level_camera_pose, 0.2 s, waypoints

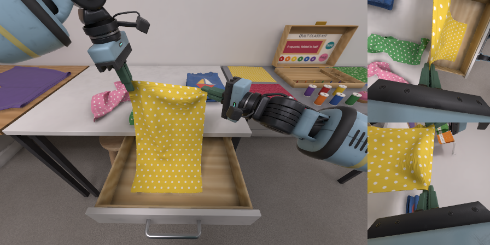R 69 218 391, -74 7 67, -6 -100 4, 2. L -153 190 367, 14 99 10, -1 10 -99, 2. Base. Head 0 42. Camera 1173, 0 67 74, 100 0 0
R517555348426507567494400504002 L462547342514599510499510401002 B500500500 E500500

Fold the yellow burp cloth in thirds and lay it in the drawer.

R518558352426507567494400504000 L462550346514599509498509400000
